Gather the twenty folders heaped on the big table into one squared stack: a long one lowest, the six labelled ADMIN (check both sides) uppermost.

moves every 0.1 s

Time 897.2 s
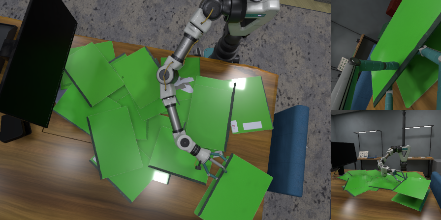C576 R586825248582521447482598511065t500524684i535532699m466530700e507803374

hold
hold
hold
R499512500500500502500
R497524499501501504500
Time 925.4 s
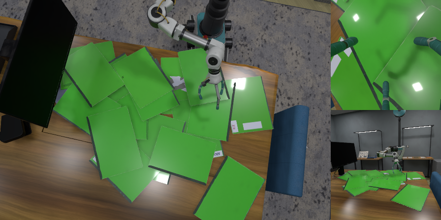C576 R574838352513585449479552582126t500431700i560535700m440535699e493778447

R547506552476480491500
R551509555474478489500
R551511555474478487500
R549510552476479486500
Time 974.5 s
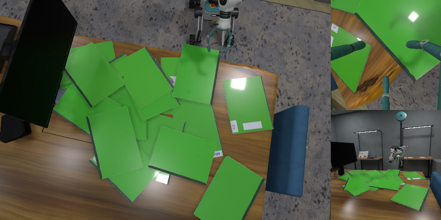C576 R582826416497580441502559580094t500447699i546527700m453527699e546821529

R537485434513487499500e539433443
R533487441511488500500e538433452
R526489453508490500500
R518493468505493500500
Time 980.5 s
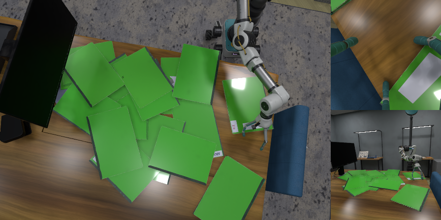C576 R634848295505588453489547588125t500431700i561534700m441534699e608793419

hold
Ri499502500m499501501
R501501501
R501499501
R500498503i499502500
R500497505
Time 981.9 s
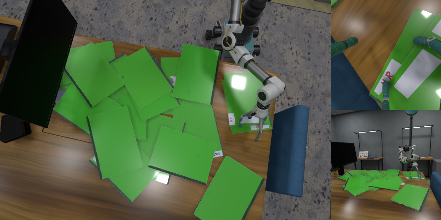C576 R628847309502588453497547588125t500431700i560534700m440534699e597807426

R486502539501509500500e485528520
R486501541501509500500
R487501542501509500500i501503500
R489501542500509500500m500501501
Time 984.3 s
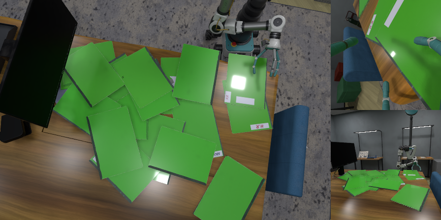C576 R654839391488546412506589545126t500431700i560535700m440535699e588848481

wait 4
R501501500
hold
hold
B497499500
B487494500
B474488500
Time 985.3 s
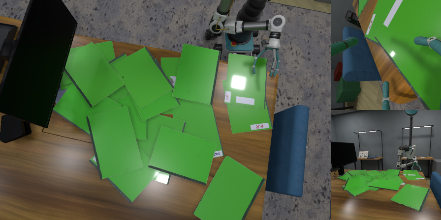C576 R654840392488546412506589546126t500431700i560535700m440535699e587848483

B463483500
B454479499
B448476499
B446475500
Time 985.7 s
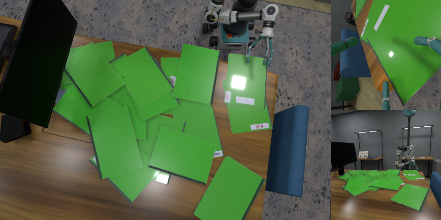C576 R645839412487546412506589545126t500431700i560535700m440535699e578848502

B449477500
B455480499
B464485499
B475490500
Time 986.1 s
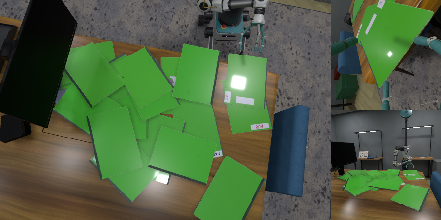C576 R635839433488546412507589545126t500431700i560535700m440535699e570848523

B489495500
hold
hold
hold
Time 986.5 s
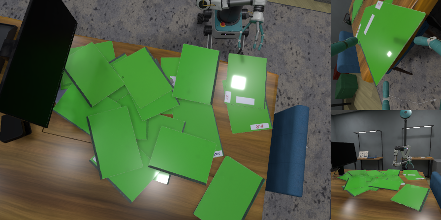C576 R635840435487546412506589545126t500431700i560535700m440535699e569848525

hold
hold
hold
hold
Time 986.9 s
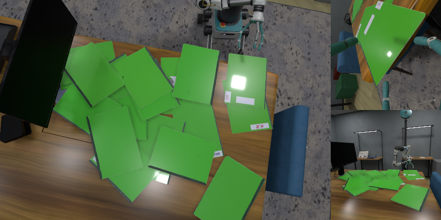C576 R635839435487546412506589545126t500431700i560535700m440535699e569848525

hold
R501512500496500501500t500502500i499499500m502499500
R502525499492500501500t500507500i494497500m506496500
R503536498488500502500t500512500i490494500m511493500
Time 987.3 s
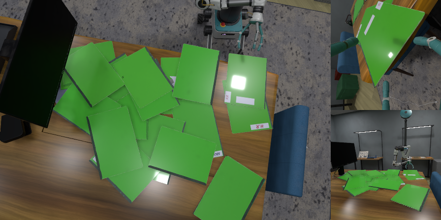C576 R634842435487543410506591542122t500433700i559534700m442534699e567848527

R504539496487500502500t500512500i490494500m511494500
R502532491489500502500t500512500i490494500m511494500
R500522485493500501500t500512500i490494500m511494500
R498511480t500512500i490494500m510494500
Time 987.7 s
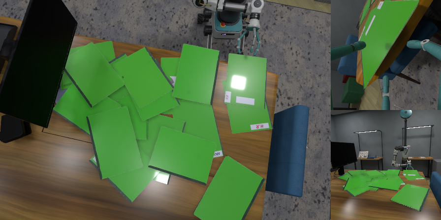C576 R635852432486530406504595530090t500450700i546526700m456526699e563848529

R498505478t500511500i490494500m510494500
R498502477t500505500i496498500m504497500
R498500478t500504500i496498500m504497500
R498497482t500503500i496498500m503498500
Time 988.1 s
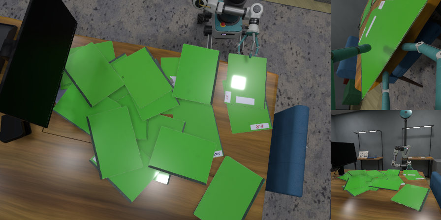C576 R634853424486529406504596529070t500460700i537521700m464521699e563847525

R498494486t500511498i486492498m514492498
R499491491t500501500i498499500m501500500
R500491496t500498500i501501500
R501493500t500494501
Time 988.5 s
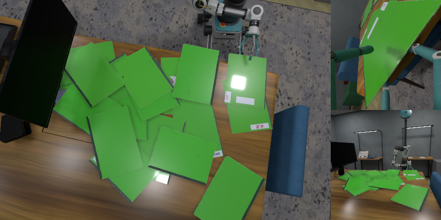C576 R633851420486530406504595529060t500463699i532518699m469518699e563846523

R501496501
Rm499500500
hold
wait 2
Rt500514500
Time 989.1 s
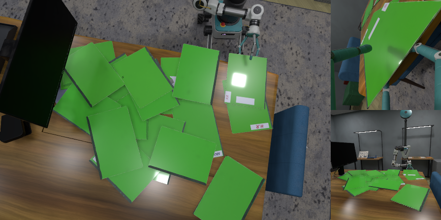C576 R633850420486530406504595529065t500461699i533520699m467520699e563846523

Rt500513500
Rt500522495
Rt500521494
Rt500521493
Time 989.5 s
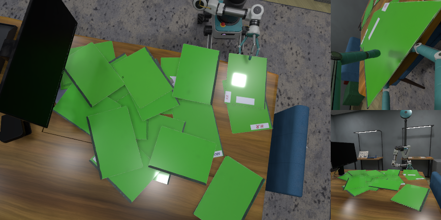C576 R633850420486530406504595529049t500485695i533520699m467520699e563846523

Rt500517494
Rt500516495
Rt500514496
Rt500513496
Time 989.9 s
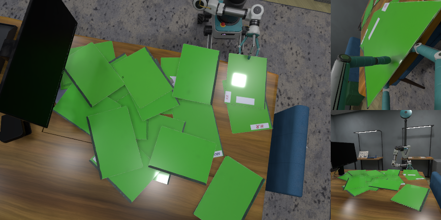C576 R633850420486530406504595529044t500507689i533520699m467520699e563846523

Rt500513495
Rt500513495
Rt500513494
Rt500514493
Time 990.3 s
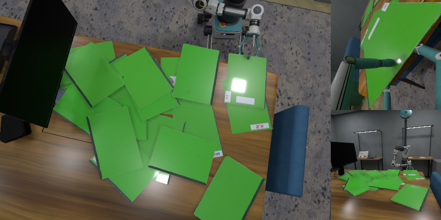C576 R633850420486530406504596529052t500515687i533524699m466523699e563846523

Rt500516491i500495500
R501497501t500517489
R501489501t500518487m501494500
R501477500498500500500
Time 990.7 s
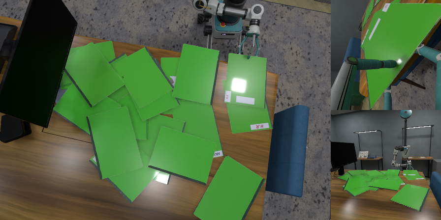C576 R633848420486529405504596529057t500519685i534526699m466527699e563846522

R500465499496500501500e501496487
R496458488494502501500e503493480
R489459470495505501500
R483462453496508501500
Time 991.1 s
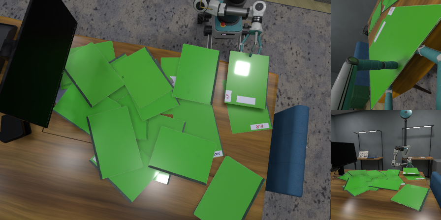C576 R632836416484525404504597524061t500522683i534529700m466529700e564844517

R478466443497510501500
R477468439497511501500
R475470437497511501500
R475473436498511500500
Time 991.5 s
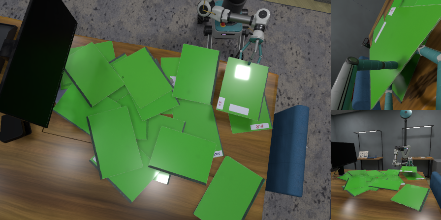C576 R623824396472522407506598521061t500521683i534529700m466529700e570839504

R474478434498512500500
R474487433499512500500
R474498432499512500500
R474508434499511500500
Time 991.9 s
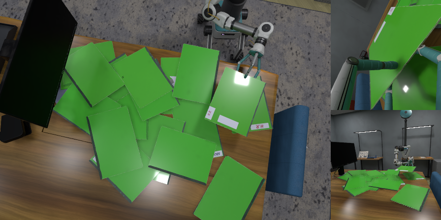C576 R613819373459521411509598519061t500522683i534529700m466529700e577831491

R475515437499510500500
R478517445499509501500
R483515457500507501500
R489510472500505500500
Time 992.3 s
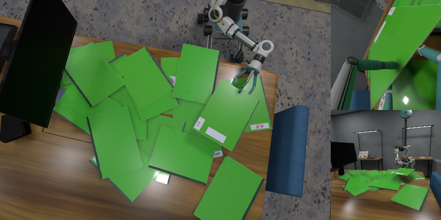C576 R605824353449520417510598517061t500521683i534529700m466529700e584823482

R495506486
R498502495
hold
hold
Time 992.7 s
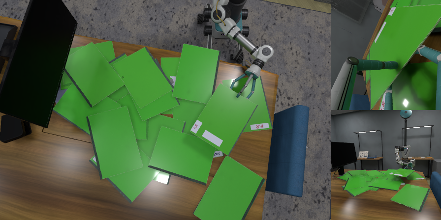C576 R603826350447521418511598517061t500522683i534529700m466529700e587820480

hold
hold
hold
hold
R502499502499500501500
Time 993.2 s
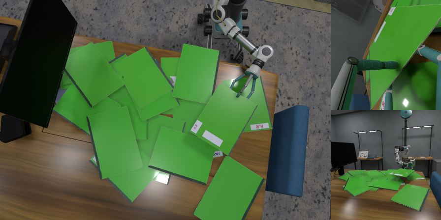C576 R603825350447521418511598518061t500522683i534529700m466529700e586821480

hold
hold
R501500501
hold
hold
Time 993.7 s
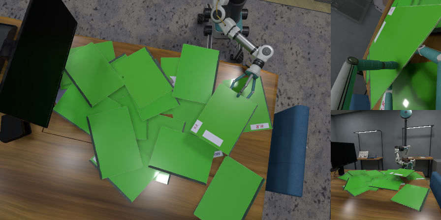C576 R603825350447520418511598517061t500522683i534529700m466529700e586821480

B502500500
B509501500
B518502500
B528502501
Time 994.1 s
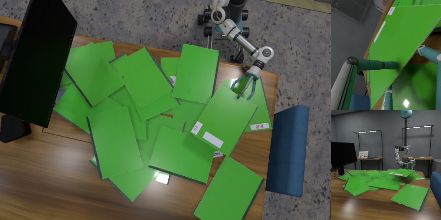C576 R604825346447520418511598517061t500522683i534529700m466529700e587821476

B537503501
B545504501
B551505501
B557505502
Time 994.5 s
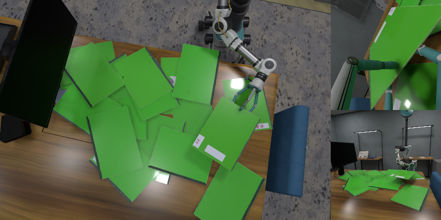C576 R606825327447520417511598517061t500522683i534529700m466529700e588821457

B562506502
B565506502
B567506502
B567506502
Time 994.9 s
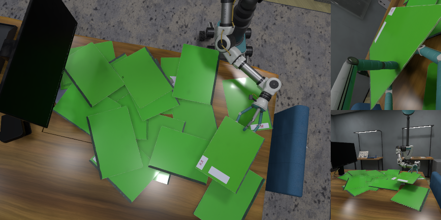C576 R609825298448520417511598517061t500522683i534529700m466529700e591821428

B566506501
B564505501
B561505502
B556505502
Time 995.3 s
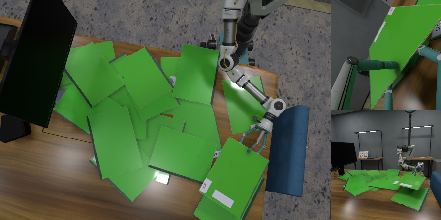C576 R612825269448520417511598517061t500522683i534529700m466529700e593821400

B549505501
B542504501
B534503501
B525502501
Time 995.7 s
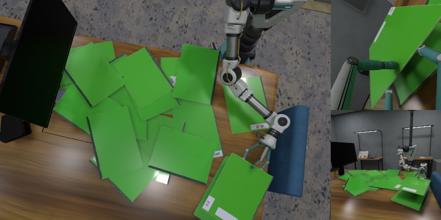C576 R615825250448520417511598517061t500522683i534529700m466529700e595821380

B516501500
B507500500
hold
hold
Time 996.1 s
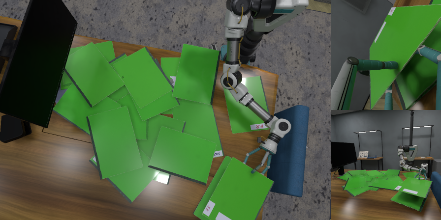C576 R615825246449520417511598517061t500522683i534529700m466529700e595821376

hold
hold
hold
hold
